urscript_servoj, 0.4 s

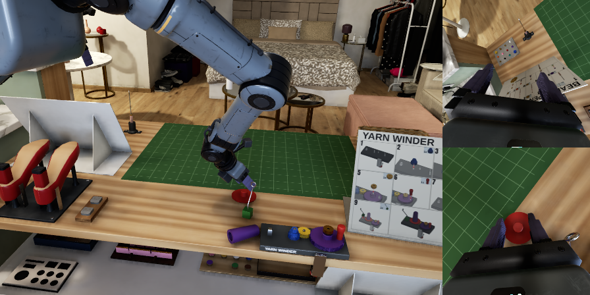R joints 46 41 -99 79 -11 -54 -54, 515 -319 54, 55 -30 -78, -48 -88 0, 49. L joints 14 22 -9 121 20 -104 144, 532 335 411, 51 24 -83, -34 -83 -45, 94. Torso joints 629. Base. Camera -446 -650 661, 83 36 -43, 41 -91 2
servoj([0.7946, 0.7193, -1.7243, 1.3764, -0.1844, -0.9394, -0.9357]) # right
rq_move(121) # right
servoj([0.2469, 0.3877, -0.1641, 2.1128, 0.3549, -1.8069, 2.5179]) # left
rq_move(0) # left
set_torso([0.629])
set_base([0.000, 0.000, 0.0000])

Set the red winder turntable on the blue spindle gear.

servoj([0.7729, 0.6585, -1.7620, 1.2739, -0.1172, -0.9157, -0.9448]) # right
servoj([0.2480, 0.3881, -0.1656, 2.1119, 0.3546, -1.8071, 2.5192]) # left
set_base([0.000, 0.000, 0.0002])
